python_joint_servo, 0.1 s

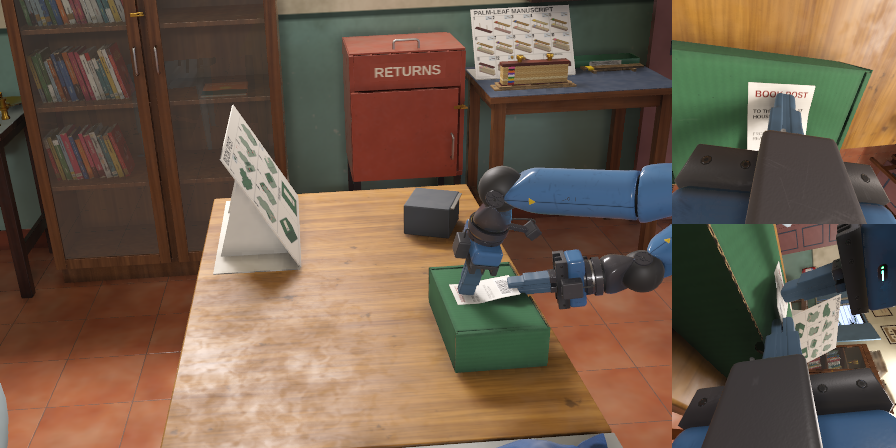R joints -23 -14 85 -105 -34 23, 514 -162 90, 97 -18 -14, 13 -2 99, 0. L joints -33 42 42 8 -68 30, 603 -162 93, 17 -26 -95, -5 -96 26, 0. Torso joints 737. Base. Camera 915 1076 788, -6 -91 -41, -100 8 -4
right.servo_j([-0.402, -0.244, 1.480, -1.829, -0.597, 0.397])
right.gripper.move(0.000)
left.servo_j([-0.582, 0.728, 0.739, 0.139, -1.178, 0.520])
left.gripper.move(0.000)
torso.move(0.737)
base.move(0.000, 0.000, 0.000)

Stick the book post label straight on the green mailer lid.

right.gripper.move(0.014)
left.servo_j([-0.582, 0.728, 0.731, 0.138, -1.174, 0.519])
